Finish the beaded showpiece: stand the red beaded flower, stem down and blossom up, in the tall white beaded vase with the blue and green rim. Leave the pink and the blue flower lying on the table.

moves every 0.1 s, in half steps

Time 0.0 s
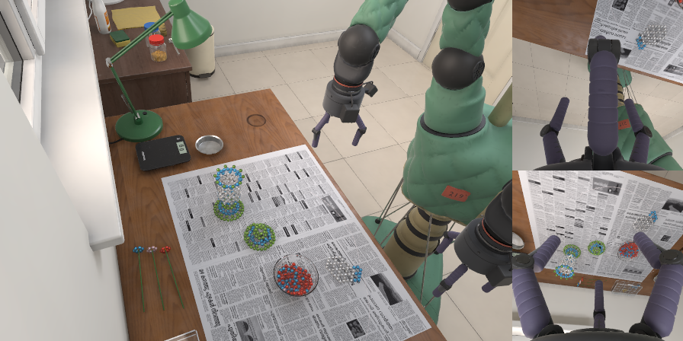C547 R557643412500600500592500460102e605529462 L606654326500600500408500540102e677555362

R502496501500500500460 L504496502
R493498497501494503460
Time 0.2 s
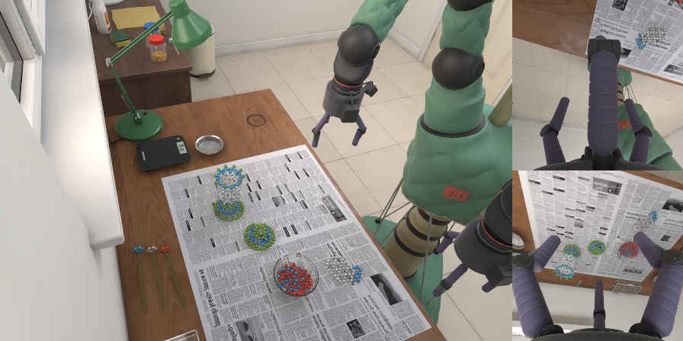C547 R557643412500600500592500460102e605529462 L606654326500600500408500540102e677555362

R476500490503486503460
R453502478504474506500 L502498501
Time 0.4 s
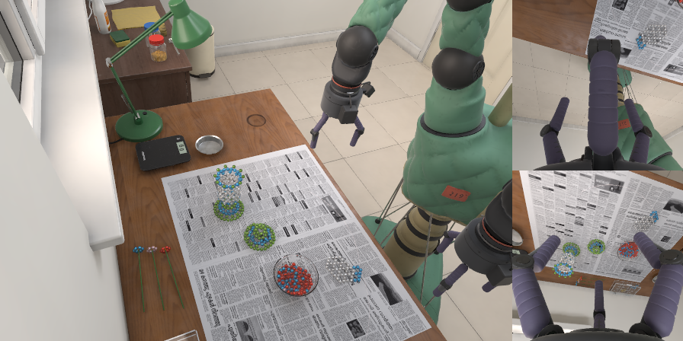C547 R555644411499600501593501464100e604529461 L606654326500600500408500540102e677555362

R433504469505464509500
R420508463506458511460
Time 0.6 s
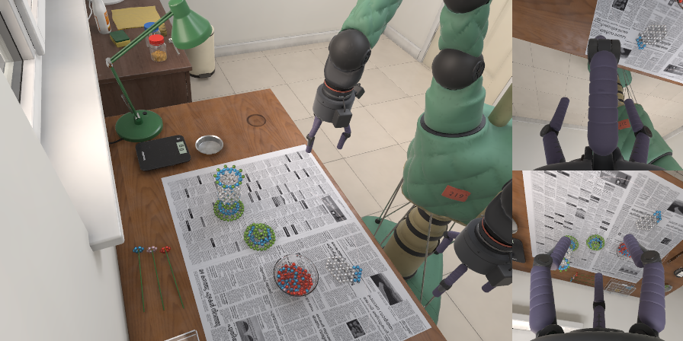C547 R550644409497600502596503471080e601531459 L606655326500600500408500540102e677555362

R414508461505454513463
R414508461505454513500
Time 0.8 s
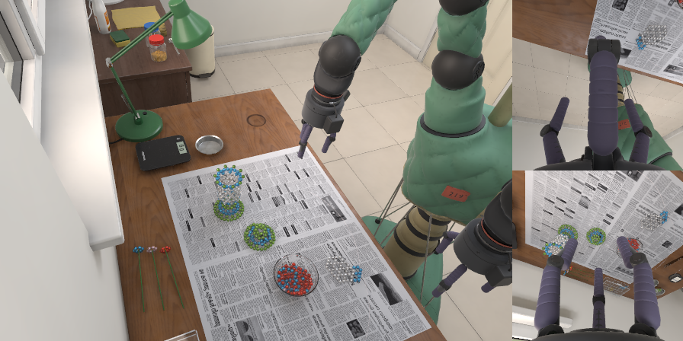C547 R541645405493600503599507487062e596533455 L606655326500600500408500540102e677555362

R413506460507452514500
R413508460507452514500
